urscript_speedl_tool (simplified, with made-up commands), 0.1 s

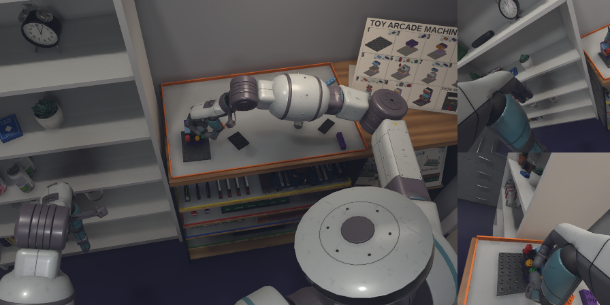R -89 1121 811, -7 99 -10, -93 -3 37, 0, tips 24 43 133, 27 72 135, 9 54 84. L -370 908 406, 0 100 0, 47 0 -88, 119, tips 21 14 152, 30 -130 154, 6 -130 154. Camera 1183, 0 83 55, 100 0 0

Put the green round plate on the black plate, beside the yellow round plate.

right: speedl(in_tool([0.026, -0.028, -0.070, 0.04, -0.11, 0.09]), a=5)
right: rq_move(255)
right: set_thumb([0.000, 0.000, 0.000])
right: set_index([0.000, 0.000, 0.000])
right: set_middle([0.000, 0.000, 0.000])
left: speedl(in_tool([0.000, 0.000, 0.000, 0.00, 0.00, 0.00]), a=5)
left: rq_move(0)
left: set_thumb([0.000, 0.000, 0.000])
left: set_index([0.000, 0.000, 0.000])
left: set_middle([0.000, 0.000, 0.000])
